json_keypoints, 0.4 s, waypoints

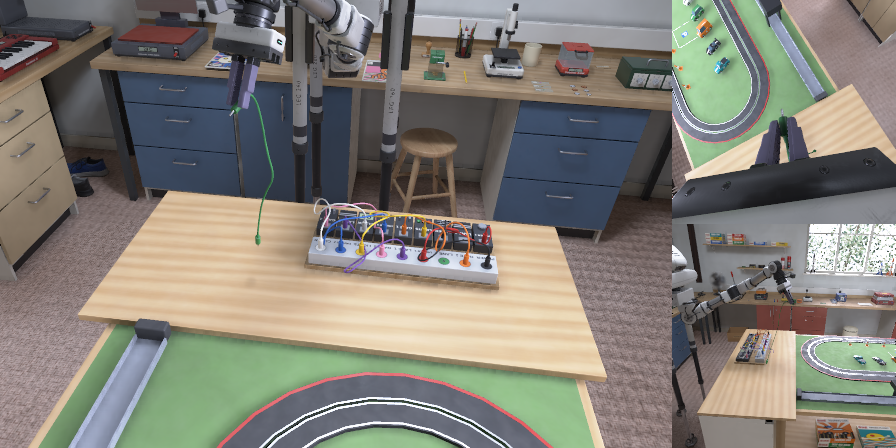R 951 -84 527, 47 -13 -87, -27 -96 0, 12. Base. Camera 1780 203 890, -80 -11 -58, -15 99 2
{"arm": {"points": [894.1, -68.2, 631.6, 955.3, -68.3, 527.1, 946.8, -98.9, 527.0]}, "base": [0.0, 0.0, 0.000]}

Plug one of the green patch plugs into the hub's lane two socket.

{"arm": {"points": [893.8, -68.6, 631.7, 953.4, -74.4, 527.2, 948.0, -93.7, 527.1]}, "base": [0.0, 0.1, 0.000]}
